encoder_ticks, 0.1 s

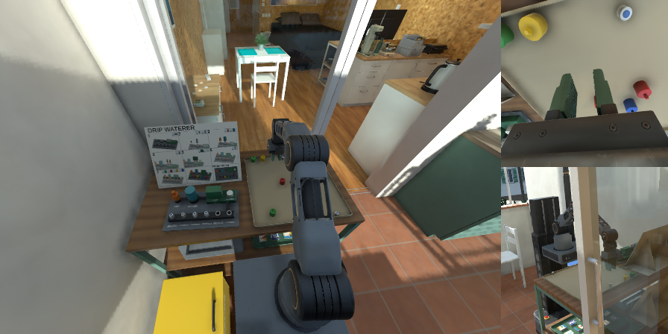R joints 6 52 66 0 62 -5, 639 -56 84, 0 0 -100, -1 -100 0, 26. Torso joints 486. Base. Head -7 47. Camera 19 156 693, 68 -8 -73, -12 -99 0
2111,2635,2801,2048,2757,1994,26,486,0,0,2048,1968,2582

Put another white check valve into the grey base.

2149,2738,2629,2047,2824,1955,26,486,0,0,2048,1968,2582
